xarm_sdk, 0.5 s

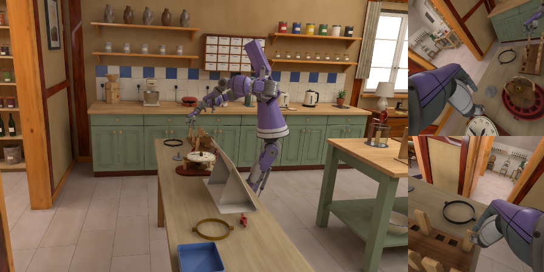R 598 -123 121, -8 34 -94, 92 38 6, 0, tips 15 36 124, 16 55 125, 6 44 71, -10 40 64. L 374 399 372, 0 0 -100, -96 26 0, 21, tips 15 -22 124, 15 -72 125, 6 -43 74, -10 -40 66. Base. Camera 100 2430 779, 14 -95 -27, -99 -16 5
right.set_servo_cartesian([598.5, -123.1, 121.3, 176.3, -19.9, 113.9])
right.set_gripper_position(0)
right.move_thumb(15.0, 35.8, 124.1)
right.move_index(16.3, 54.6, 125.3)
right.move_middle(6.4, 43.8, 71.3)
right.move_ring(-9.9, 40.0, 63.6)
left.set_servo_cartesian([374.0, 399.3, 372.4, 180.0, -0.2, -105.4])
left.set_gripper_position(188)
left.move_thumb(14.6, -21.7, 124.3)
left.move_index(15.2, -72.3, 125.4)
left.move_middle(5.9, -43.4, 73.6)
left.move_ring(-9.8, -39.9, 66.0)
base.move(0.0, 0.0, 0.0)

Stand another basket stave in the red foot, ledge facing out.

right.set_servo_cartesian([594.3, -96.2, 169.0, 176.3, -19.9, 107.5])
right.move_thumb(16.1, 48.5, 120.3)
right.move_index(18.4, 42.7, 120.7)
right.move_middle(6.4, 43.9, 66.7)
right.move_ring(-9.9, 40.1, 58.9)
left.set_servo_cartesian([373.9, 399.4, 372.6, 180.0, -0.2, -105.4])
left.set_gripper_position(190)
left.move_thumb(14.7, -21.2, 124.3)
left.move_index(15.2, -72.1, 125.4)
left.move_middle(5.8, -43.7, 74.0)
left.move_ring(-9.8, -40.0, 65.4)
base.move(0.2, 0.2, 0.0)
